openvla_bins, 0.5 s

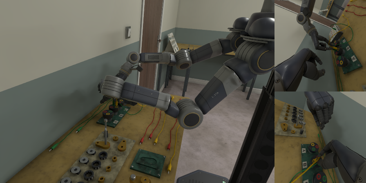R -111 39 961, -2 95 30, -81 16 -57, 0, tips 15 39 124, 16 56 126, 6 45 64, -10 42 57, -22 41 52. L -156 34 833, -52 56 65, -20 66 -73, 7, tips 15 -31 124, 16 -63 125, 6 -43 74, -10 -40 66, -22 -39 60. Base. Camera 1333, 6 -91 -40

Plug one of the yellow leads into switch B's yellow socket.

129 133 131 128 128 128 0 128 128 128 128 128 128 128 128 128 128 128 128 128 128 128 128 128 128 128 128 128 20 128 128 128 128 128 128 128 128 128 128 128 128 128 128 128 128 128 128
